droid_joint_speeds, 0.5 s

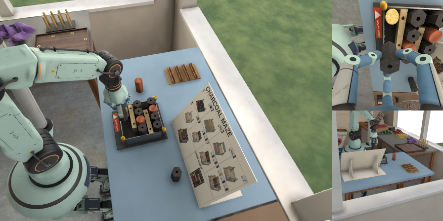R joints -29 -10 127 -6 56 59, 260 143 186, -1 -1 -100, 89 -45 -1, 35, tips 0 -22 146, 24 13 146, -24 13 146. Torso joints 238. Base. Camera 321 -381 932, 14 53 -84, 97 -24 1

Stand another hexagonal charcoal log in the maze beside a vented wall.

[-0.12, 0.12, -0.04, -0.02, -0.07, 0.20, 0.86, 0.000, 0.000, 0.000, 0.000, 0.000, 0.000, 0.000, 0.000, 0.000, 0.000, 0.000, 0.000, 0.000]
